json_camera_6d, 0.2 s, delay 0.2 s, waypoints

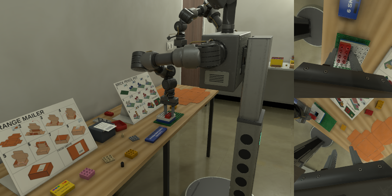R 240 -302 1591, 3 95 32, -35 -29 89, 39. L 146 107 1445, 2 95 32, -84 -15 52, 39. Base. Camera 633, -3 -95 -32
{"right": {"position": [0.240, -0.302, 1.591], "rotation": [-0.937, 0.136, -0.321, -0.348, -0.291, 0.891], "gripper": 0.039}, "left": {"position": [0.146, 0.107, 1.445], "rotation": [-0.539, 0.283, -0.794, -0.842, -0.154, 0.517], "gripper": 0.039}, "base": [0.000, 0.000, 0.000]}

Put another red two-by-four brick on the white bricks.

{"right": {"position": [0.240, -0.301, 1.591], "rotation": [-0.936, 0.132, -0.328, -0.353, -0.291, 0.889], "gripper": 0.039}, "left": {"position": [0.144, 0.054, 1.427], "rotation": [-0.538, 0.283, -0.794, -0.842, -0.150, 0.518], "gripper": 0.039}, "base": [0.000, 0.000, 0.000]}
